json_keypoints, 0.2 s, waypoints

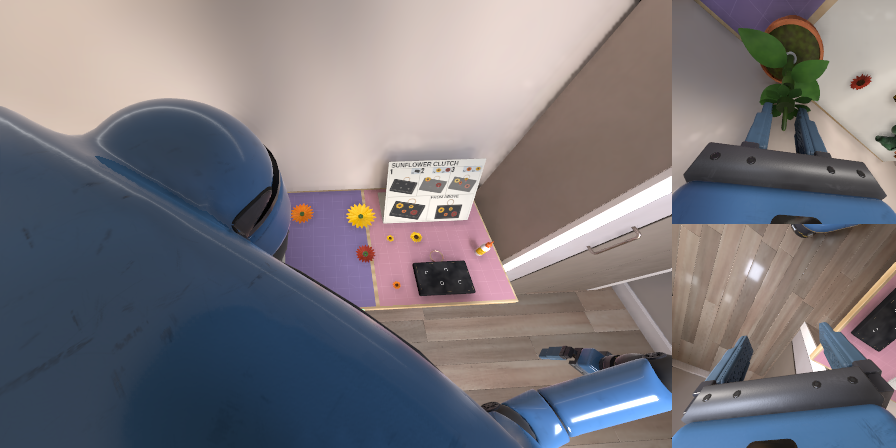R 488 -416 236, 0 0 -100, 0 100 0, 94. L 191 863 215, 6 42 -91, -99 14 0, 34. Base. Head 45 60. Camera 77 47 954, 35 35 -87, 71 -71 0
{"right": {"points": [488.5, -415.7, 355.6, 488.4, -472.7, 235.6, 488.4, -358.7, 235.6]}, "left": {"points": [183.9, 813.1, 324.2, 164.4, 867.0, 215.4, 217.6, 859.7, 215.5]}, "base": [0.0, 0.0, 0.000], "head": [0.787, 1.046]}

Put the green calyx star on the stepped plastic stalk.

{"right": {"points": [488.6, -415.8, 355.5, 488.6, -472.8, 235.4, 488.6, -358.8, 235.5]}, "left": {"points": [183.8, 813.1, 324.1, 164.4, 866.9, 215.3, 217.6, 859.6, 215.4]}, "base": [0.1, -0.1, 0.000]}
